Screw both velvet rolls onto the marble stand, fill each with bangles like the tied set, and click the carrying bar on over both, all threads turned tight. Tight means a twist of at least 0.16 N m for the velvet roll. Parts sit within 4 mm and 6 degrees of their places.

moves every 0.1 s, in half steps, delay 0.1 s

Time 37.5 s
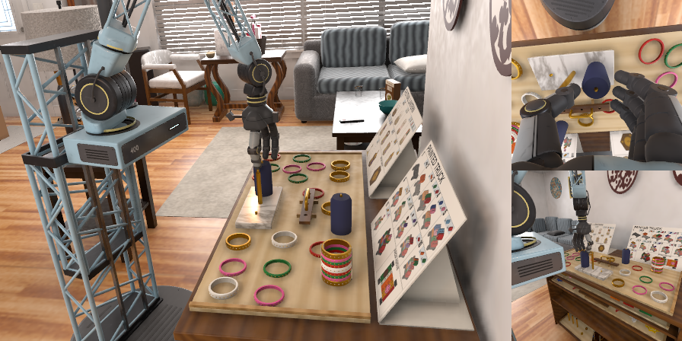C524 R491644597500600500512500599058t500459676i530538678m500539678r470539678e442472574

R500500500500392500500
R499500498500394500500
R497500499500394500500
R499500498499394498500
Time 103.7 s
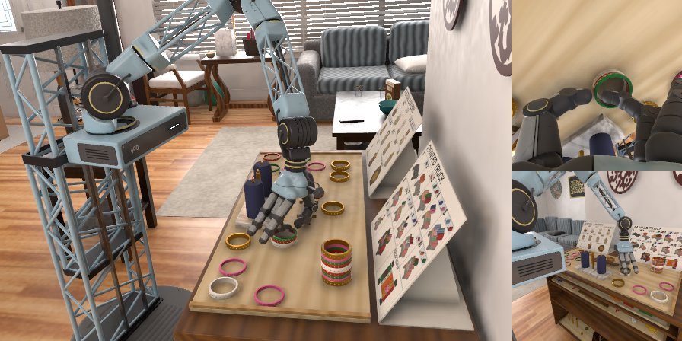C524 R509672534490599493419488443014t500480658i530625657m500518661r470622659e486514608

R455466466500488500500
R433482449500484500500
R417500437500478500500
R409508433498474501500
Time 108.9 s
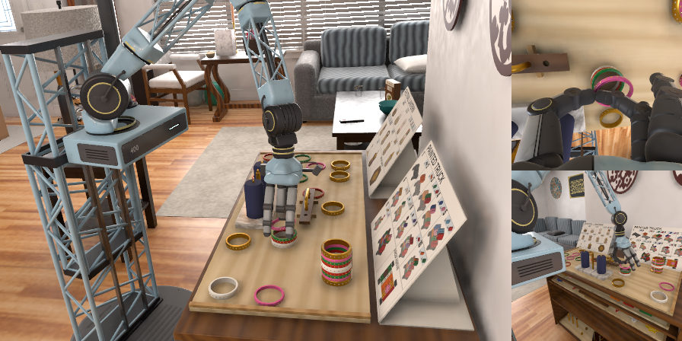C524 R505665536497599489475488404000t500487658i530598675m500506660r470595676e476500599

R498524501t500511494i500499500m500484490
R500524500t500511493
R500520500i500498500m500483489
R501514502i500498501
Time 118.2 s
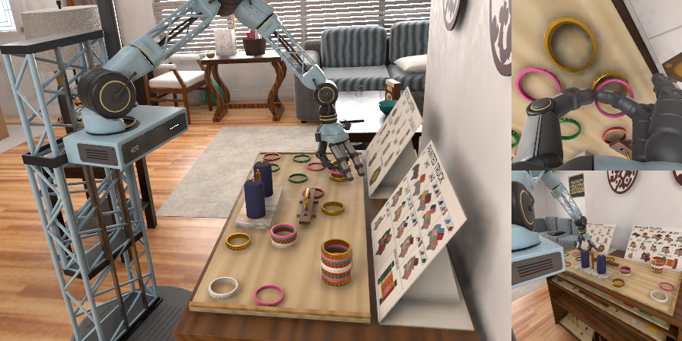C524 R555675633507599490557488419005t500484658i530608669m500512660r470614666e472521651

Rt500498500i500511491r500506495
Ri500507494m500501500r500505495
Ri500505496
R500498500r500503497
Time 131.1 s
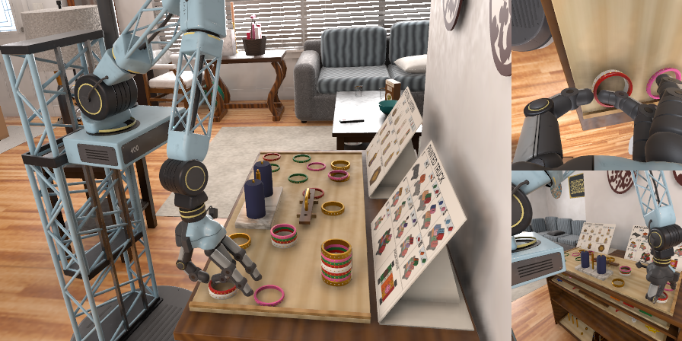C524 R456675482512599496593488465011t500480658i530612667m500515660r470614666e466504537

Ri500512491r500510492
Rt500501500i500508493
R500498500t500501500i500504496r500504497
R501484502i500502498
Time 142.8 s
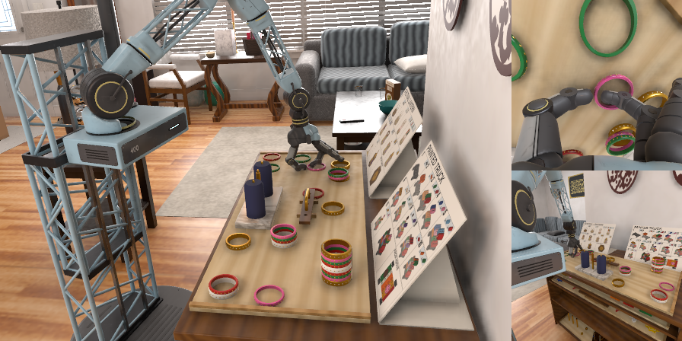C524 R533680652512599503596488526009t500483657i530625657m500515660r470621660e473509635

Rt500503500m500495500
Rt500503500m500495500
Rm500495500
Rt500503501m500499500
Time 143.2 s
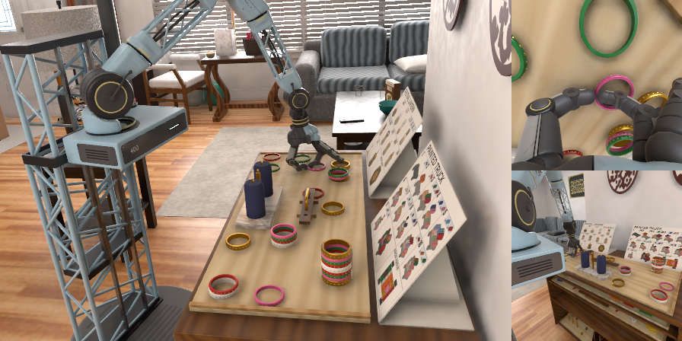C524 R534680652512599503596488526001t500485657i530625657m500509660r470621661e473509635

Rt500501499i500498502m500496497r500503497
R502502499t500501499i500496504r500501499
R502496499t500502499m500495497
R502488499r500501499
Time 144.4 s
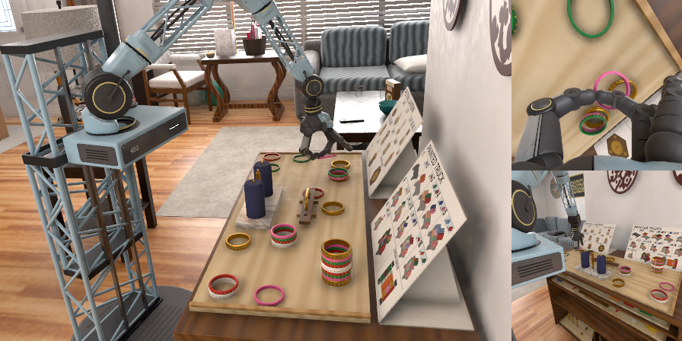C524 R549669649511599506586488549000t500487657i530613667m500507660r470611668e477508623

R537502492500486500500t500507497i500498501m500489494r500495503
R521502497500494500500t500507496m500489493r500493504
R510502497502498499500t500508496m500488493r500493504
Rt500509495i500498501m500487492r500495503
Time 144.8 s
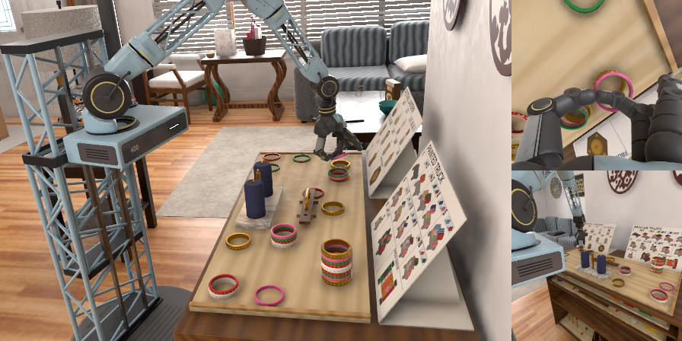C524 R557670647509599507581488557000t500487658i530609669m500507660r470606670e480511621

Ri500496502m500486492
hold
R500500500t500510494i500495503m500484491r500497501
R501510497t500511493i500494503m500484489r500497501
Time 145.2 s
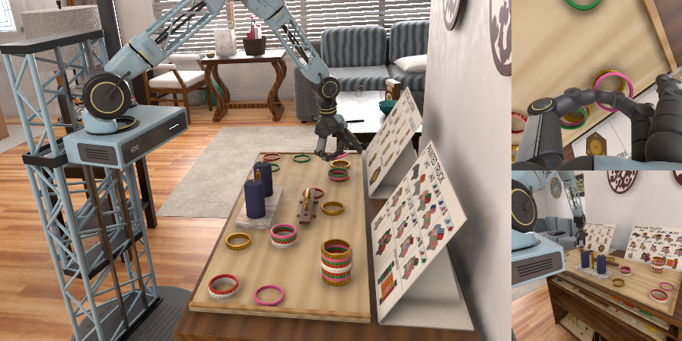C524 R557670647510599507581488557000t500487658i530605671m500507660r470603672e480511620

R501520495i500494503m500483489r500496502
R502522496
R503518498t500513492i500496502m500481488r500497502
R500512500
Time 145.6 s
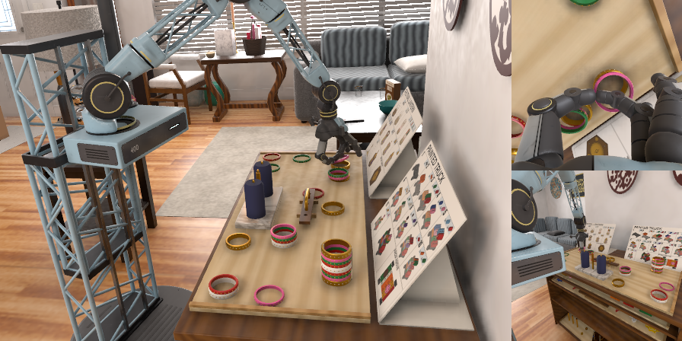C524 R557674647510599507581488557000t500487658i530600674m500506660r470599674e482514620

R499510498t500510494m500486491r500498501
Rt500504498i500501500m500495498r500500499
R500504500t500500499i500502499m500501501r500501499
Rt500499499r500502499
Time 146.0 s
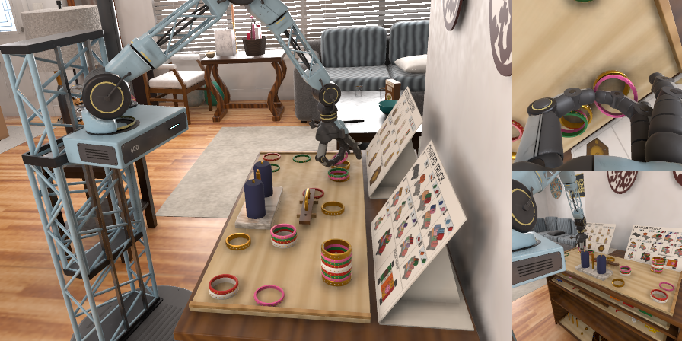C524 R557675646510599508581487557000t500486659i530598675m500506660r470597675e483514620

Rt500497500i500511493m500506500r500511494
Rt500494499i500516490m500508499r500519489
Rt500493499i500519488m500510499r500520488
Rt500496500i500515489m500507500r500516489
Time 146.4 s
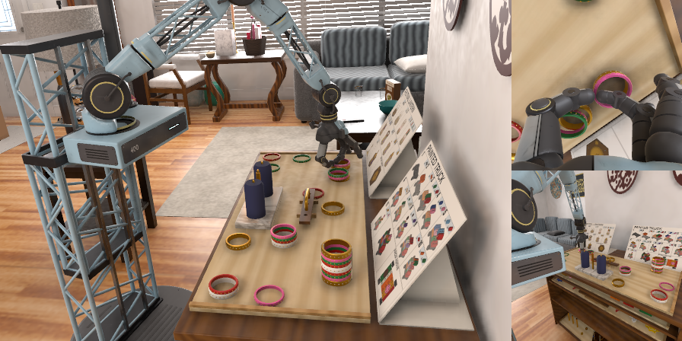C524 R557676647510599507581487557006t500483658i530610668m500512660r470611667e483515620

Ri500510492r500509493
Ri500506495r500505495
hold
R499498498r500502498
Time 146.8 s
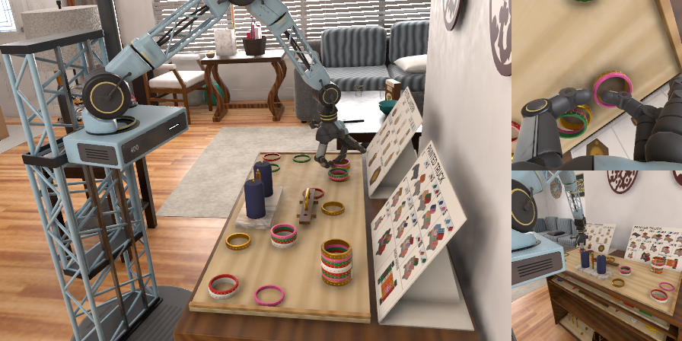C524 R557676647510599507581488557014t500480658i530624658m500517660r470622659e483515620

R496484500500498500500r500503497
R490472506500494500500r500503497
R469476523500482500500r500503497
R447488540500468500500r500503497
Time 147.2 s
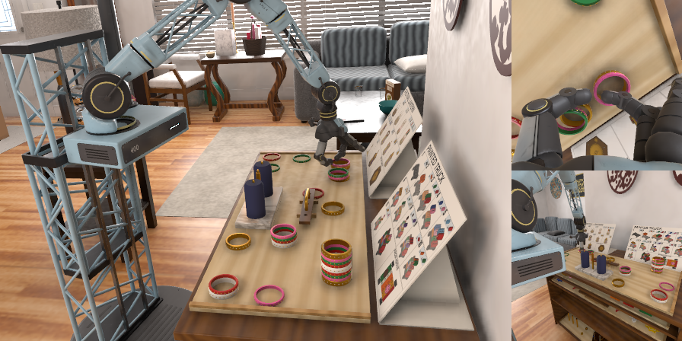C524 R556672647510599508579487560014t500480658i530624657m500517660r470619662e481511620

R431500552498452501500r500503497
R422504557498442501500
R424506556500444500500r500503497
R431506552500450500500r500503497
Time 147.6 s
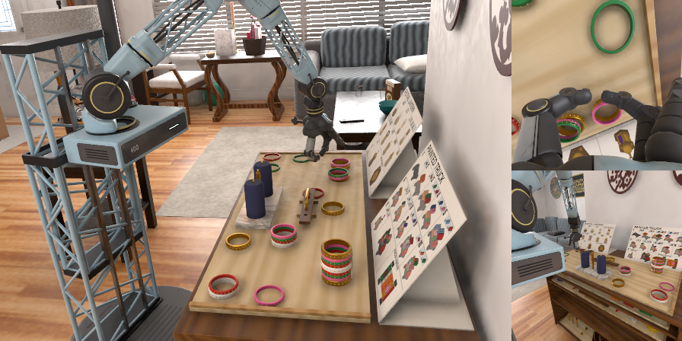C524 R541672659507599510553488584014t500480658i530624657m500517660r470617664e478507620

R442504543500460500500r500504496
R453504535500470500500
R469502523501482502500r500506495
R480500514501490502500
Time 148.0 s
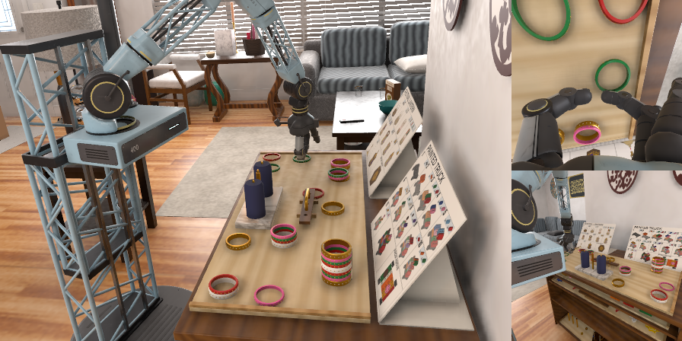C524 R529673668504599511528488595014t500480658i530624657m500517660r470615665e476506622

R491500505
Rr500505496
Rr500505496
R502500499r500505496
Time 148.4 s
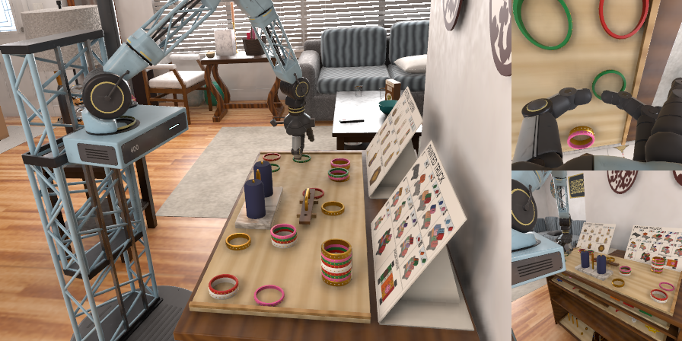C524 R528673669503599512525488596014t500480658i530624657m500517660r470619662e476506622

R500502500r500504496
R500512500r500503497
R502524499
R502530499
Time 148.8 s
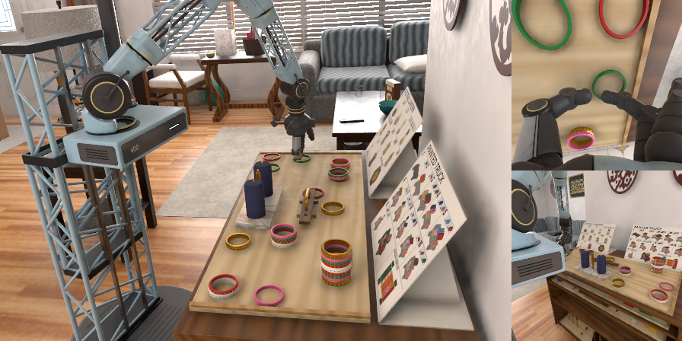C524 R528675669503599512526488596014t500480658i530624657m500517660r470624658e478508622

R500528500
R500520500
R499514498t500502499m500498500
R499508498t500506499m500495500
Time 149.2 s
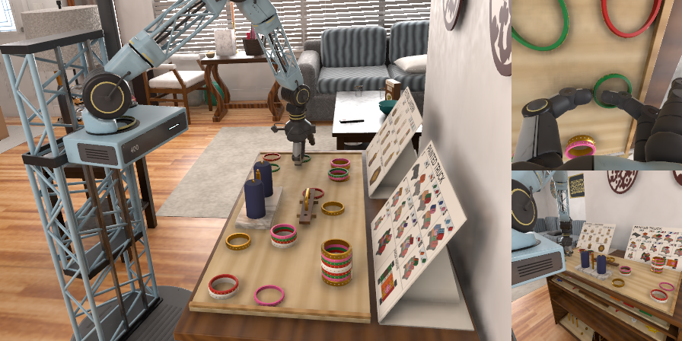C524 R528680669503599512526488596014t500480658i530624657m500517660r470624657e480511623

R500506500t500504500
Rt500504501m500495500
Rt500503501m500495500
Rt500503501m500495500
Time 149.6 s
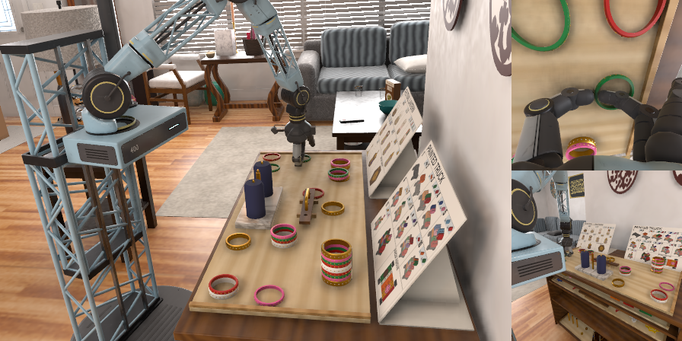C524 R528680668503599512526488596005t500484657i530624657m500512660r470624657e480511624

Rt500503501m500495500
Rt500504501
Rt500501499m500497498
Rt500501499i500497502m500496497r500496503
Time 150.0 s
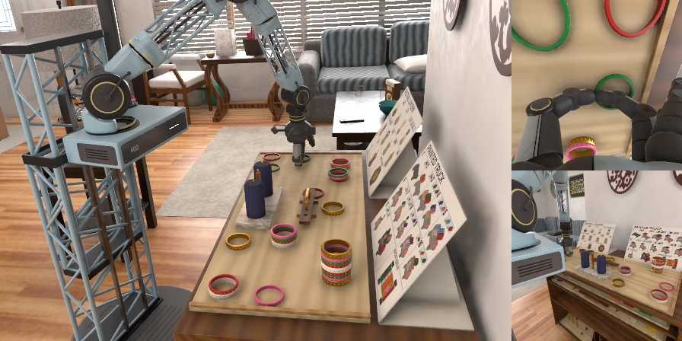C524 R528680668503599512526488596000t500486658i530624657m500508661r470624657e480511624

R499498503t500503499i500496504m500494497r500494505
R501490502i500495504r500494505
R502480499i500495504r500495504
R506470494500502500500t500504498m500494497r500496504
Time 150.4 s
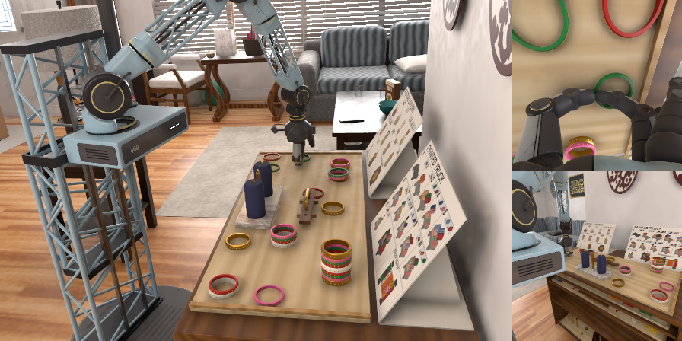C524 R528679669503599512526488596000t500486658i530620661m500507660r470619662e479510623

R519464484500512500500t500505497i500495504m500493496r500495503
R535462473500524500500i500495504m500492495r500495503
R551468461500538500500i500494504m500491495r500499500
R562474455500546500500
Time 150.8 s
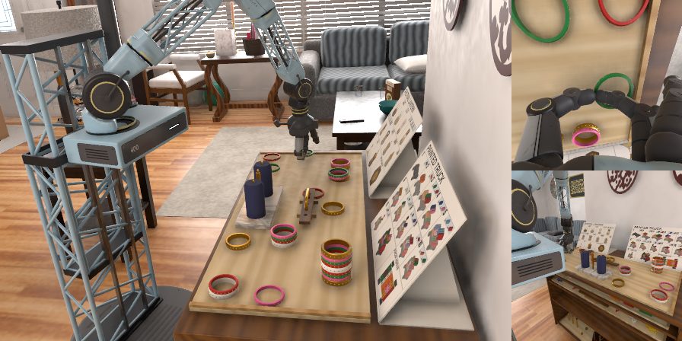C524 R533672665505599511537488592000t500486658i530614666m500507660r470610669e477506621

R567480452500548500500t500506496i500497502m500490494r500507495e498500501
R564482451500548500500t500507496i500497502m500489494r500506496e501502502
R562484455500544500500e504504502
R557486459500538500500t500508496i500496502m500488493r500501499e504506502
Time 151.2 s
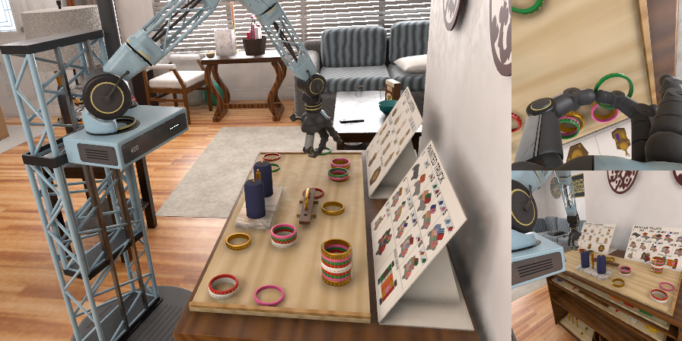C524 R547668654508599509567488573000t500486658i530610668m500507660r470614666e477506620

R547494466500530500500t500509495i500496502m500487492r500499501
R535500473500522500500i500496502m500486492r500498501
R522506482499512498500t500510494i500497502m500485491r500497502
R511510491i500496502r500497502
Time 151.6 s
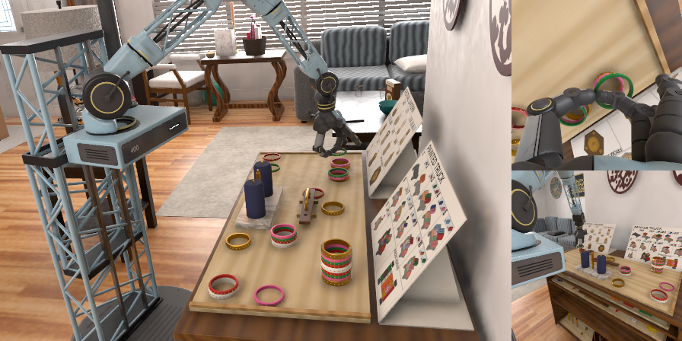C524 R556667647509599507581488558000t500486658i530605671m500507661r470613667e479509620

R503508498i500495503m500484490r500494504
Ri500493503m500486491r500493505
Rt500506496i500493504m500491494r500493504
hold
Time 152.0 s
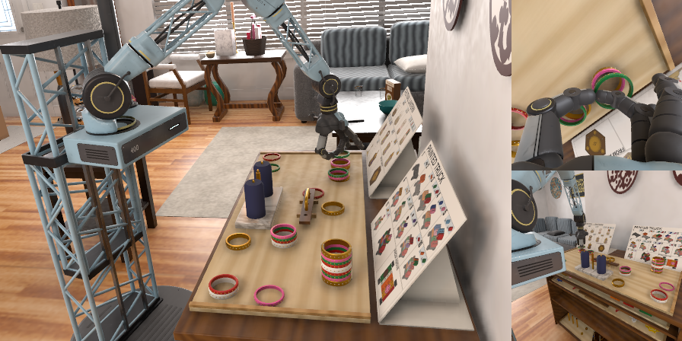C524 R557668647510599507581488558000t500486658i530599674m500507661r470607671e480510620

R500500500i500497502r500499501
R501508497r500496502
R502518496r500497502
R501522497i500499500m500491495r500500499
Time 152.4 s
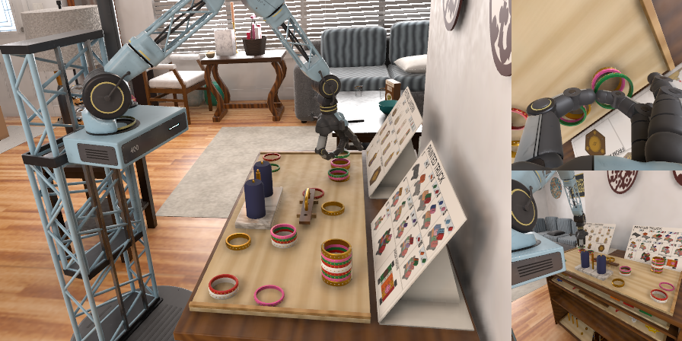C524 R557669647510599507581488558000t500486658i530595676m500507661r470602673e480511620

R500520500502502499500r500500499
R500514500
R499508498500500500500t500505497m500493496r500498501
R500504500t500502499m500497499r500500501
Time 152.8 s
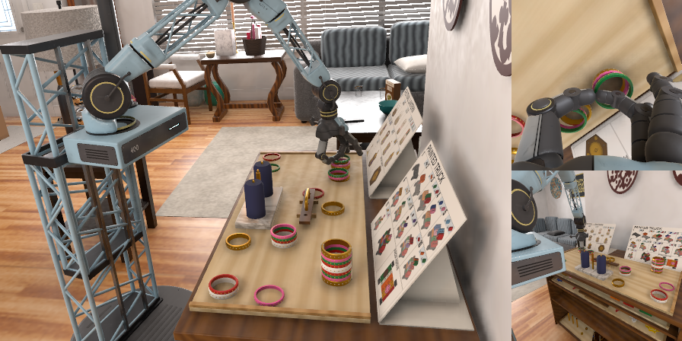C524 R557673646510599507581488557000t500486658i530594676m500507661r470601673e482513620

R500502500t500499500m500501500r500501500
hold
Rt500498500i500506498m500503500r500504497
Rt500495500i500516492m500507499r500513491
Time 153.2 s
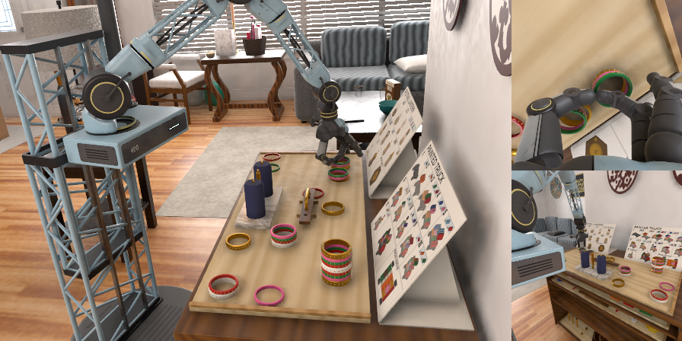C524 R558674646510599507581488557000t500485658i530594676m500508661r470602673e482513620

Rt500493500i500517491m500509499r500515490
Rt500495500i500516490r500515489
Rt500498500i500513490r500511491
Ri500511491r500508494
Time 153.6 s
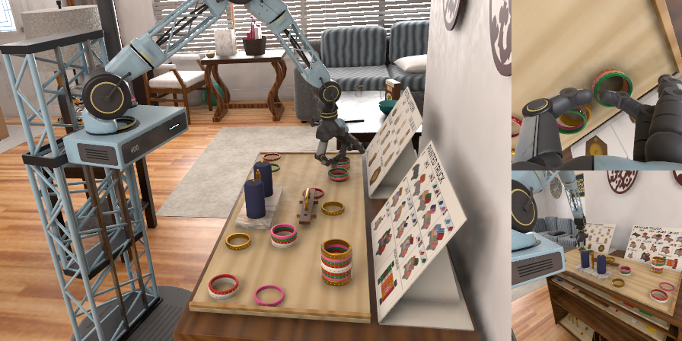C524 R557674646510599507581488557013t500480658i530614666m500516660r470618662e482513620

Ri500509493r500505496
R498498501i500506495
R497484502
R490472503r500503497
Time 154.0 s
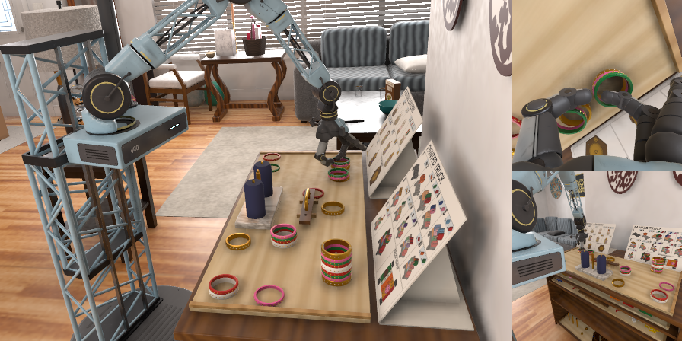C524 R557673647510599507581488557014t500480658i530624658m500517660r470622660e481513620

R464476519500496500500
R434490534500490500500
R408502549500486500500
R395504555500482500500
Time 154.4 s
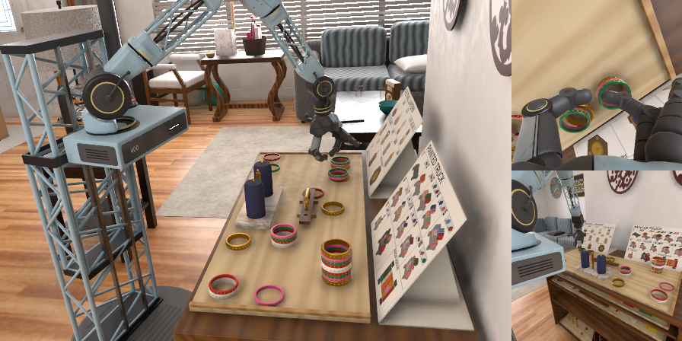C524 R548670652510599508578487561014t500480658i530624657m500517660r470622659e476506623

R390506557500480500500
R390508558498480501500
R391508559499480503500
R393508558499480503500
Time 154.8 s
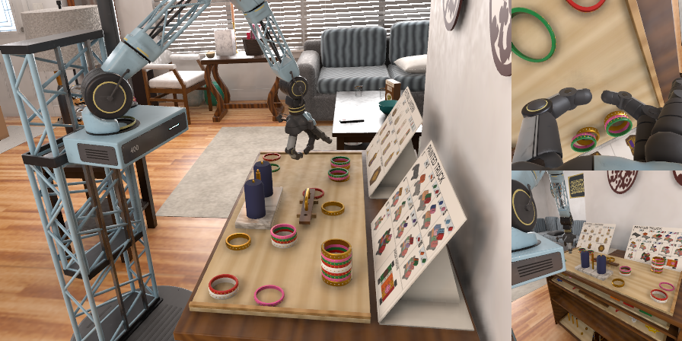C524 R525671664509599509569487572014t500480658i530624657m500517660r470622659e468501631

R399506552501482502500
R409506546500486500500
R426504539500488500500
R441504530
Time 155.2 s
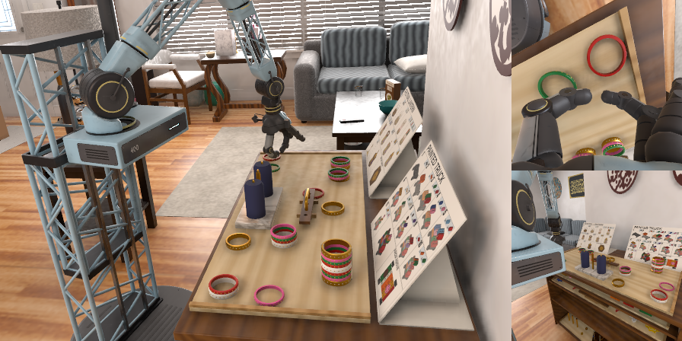C524 R504672675508599510559487579014t500480658i530624657m500517660r470622659e460498640

R463504520501496502500
R478502510501496502500
hold
hold
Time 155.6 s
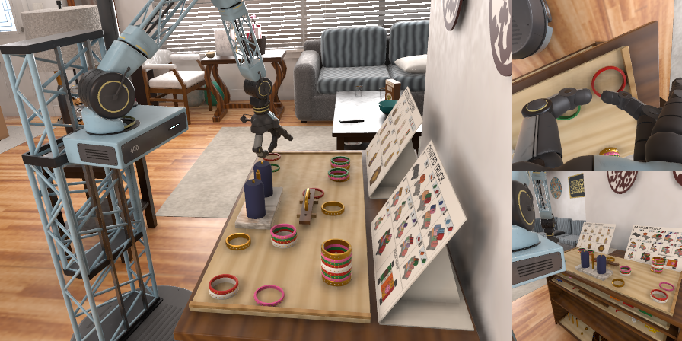C524 R497673679507599510557487582014t500480658i530624657m500517660r470622659e458497642

hold
R497512502
R495524503
R497530502
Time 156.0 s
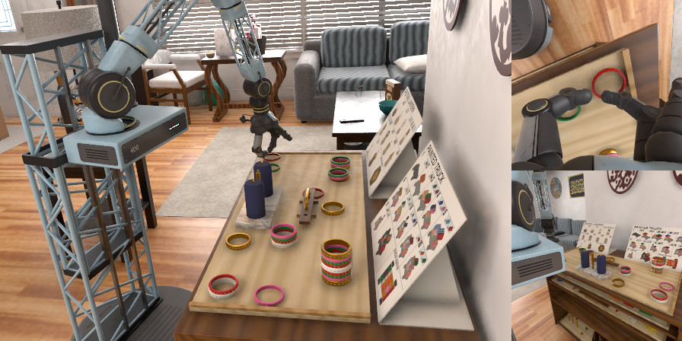C524 R496675679507599510557488582014t500480658i530624657m500517660r470622659e459499643

R498526501
R499520498
R500514500t500502500m500499500r500503497
R500508500t500505500m500495500
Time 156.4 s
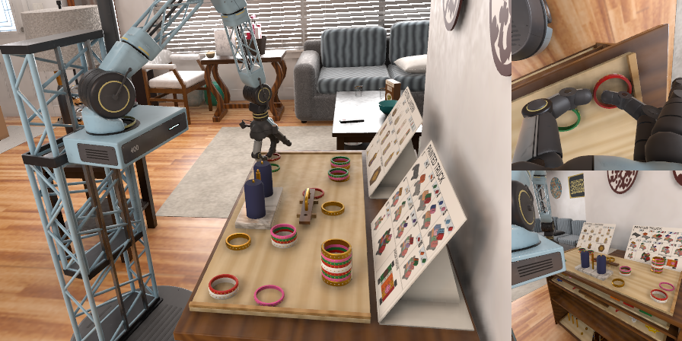C524 R496680679507599510557488582014t500480658i530624657m500517660r470622659e462502645

R501504502
Rm500495500r500503497
Rt500503501m500495500
Rt500503501m500495500
